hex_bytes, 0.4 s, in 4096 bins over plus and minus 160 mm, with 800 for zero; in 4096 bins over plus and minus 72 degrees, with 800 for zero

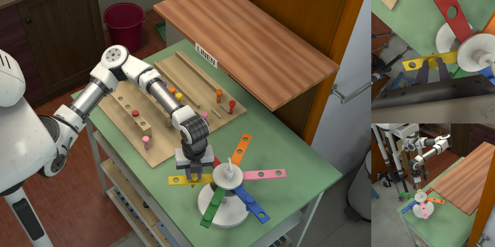R 35 1216 790, 2 100 0, 99 -2 13, 23. Camera 1411, 1 77 63, 100 -1 0

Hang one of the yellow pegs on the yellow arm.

8038008268047F3801FF9
